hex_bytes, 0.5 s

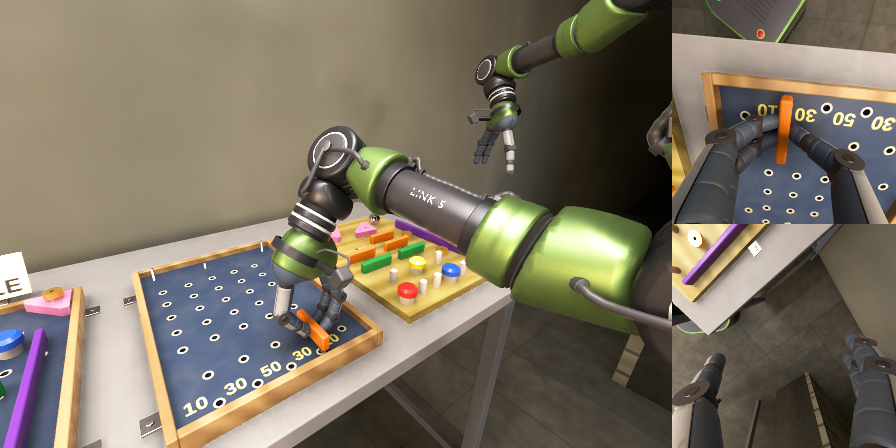R 421 150 836, 0 100 0, -5 0 100, 126, tips 0 -75 146, 12 74 147, -12 74 147. L -35 302 374, 5 100 4, -81 6 -58, 6, tips 0 11 144, 12 -12 146, -12 -12 146. Base. Camera 336, 0 36 93, 100 0 0

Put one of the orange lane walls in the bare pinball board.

8008008008008008000008008008008008008008008008007FE80A894800800800FFF800800800800800800800800800800800800
